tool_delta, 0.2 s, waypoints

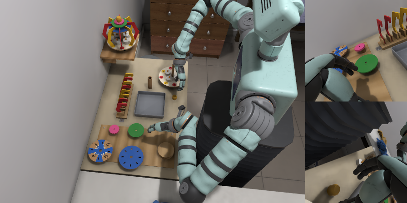R 136 985 821, -20 98 -7, 20 -3 -98, 56, tips 13 5 105, 18 74 105, 4 74 106. L 24 991 548, -13 94 33, 98 7 16, 72, tips 13 3 105, 18 -82 106, 4 -82 106. Base. Camera 1082, 0 81 58, 100 0 0

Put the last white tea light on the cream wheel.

R475604520495500468499t500500500i500500500m500500500 L499500500500500500501i500500500m500500500 B499500499
